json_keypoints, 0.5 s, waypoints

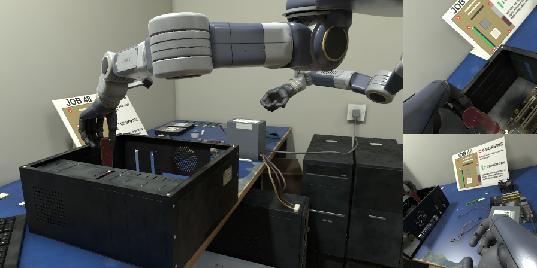R 565 -64 214, -59 58 -56, 74 67 -9, 8, tips 18 30 106, 18 64 108, 7 43 74, -10 40 66, -21 40 59. L 455 582 185, 1 2 -100, -92 -39 -2, 22, tips 22 -28 125, 19 -68 126, 5 -62 125, -13 -59 121, -28 -61 109. Base. Camera -421 692 411, 88 -40 -24, -42 -91 -2
{"right": {"points": [635.7, -133.2, 282.0, 554.2, -73.5, 215.7, 574.9, -54.7, 213.1], "thumb": [17.6, 30.4, 106.5], "index": [17.6, 63.8, 107.9], "middle": [6.6, 43.1, 74.4], "ring": [-9.7, 40.1, 65.8], "little": [-21.0, 39.6, 59.5]}, "left": {"points": [454.0, 579.8, 304.5, 435.9, 573.6, 184.2, 474.4, 590.0, 184.9], "thumb": [22.5, -27.8, 124.9], "index": [19.1, -67.8, 125.6], "middle": [4.5, -61.6, 124.8], "ring": [-12.9, -59.0, 121.4], "little": [-27.6, -60.8, 108.8]}, "base": [0.0, 0.0, 0.000]}

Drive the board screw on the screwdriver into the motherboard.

{"right": {"points": [635.6, -132.6, 282.3, 554.0, -73.0, 216.0, 575.0, -54.0, 213.5], "thumb": [17.6, 29.6, 106.6], "index": [17.5, 63.7, 107.8], "middle": [6.6, 43.2, 74.6], "ring": [-9.7, 40.4, 64.9], "little": [-21.7, 39.6, 58.9]}, "left": {"points": [456.2, 583.1, 303.5, 445.8, 588.4, 183.3, 471.2, 579.2, 183.7], "thumb": [12.9, -51.8, 116.8], "index": [20.1, -47.9, 119.6], "middle": [5.5, -60.6, 124.8]}, "base": [0.1, 0.1, 0.000]}
